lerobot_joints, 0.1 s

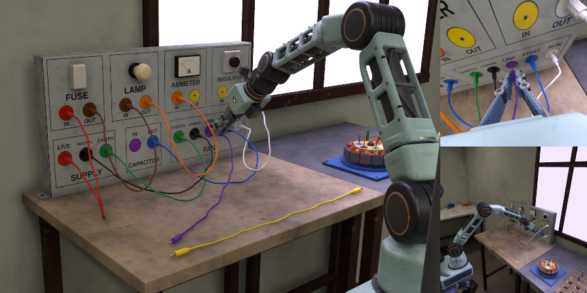R joints 26 33 13 84 16 21 -30, 757 -161 112, 72 0 -70, 0 -100 -1, 10. Torso joints 220. Base. Camera -421 831 504, 74 -62 -28, -64 -77 2
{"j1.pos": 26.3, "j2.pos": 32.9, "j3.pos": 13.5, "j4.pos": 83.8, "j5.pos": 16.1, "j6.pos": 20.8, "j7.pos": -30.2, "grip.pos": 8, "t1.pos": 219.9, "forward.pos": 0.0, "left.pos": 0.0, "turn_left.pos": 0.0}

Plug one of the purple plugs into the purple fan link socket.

{"j1.pos": 26.0, "j2.pos": 33.3, "j3.pos": 13.1, "j4.pos": 83.0, "j5.pos": 15.9, "j6.pos": 21.5, "j7.pos": -29.9, "grip.pos": 0, "t1.pos": 219.9, "forward.pos": 0.1, "left.pos": 0.0, "turn_left.pos": 0.0}
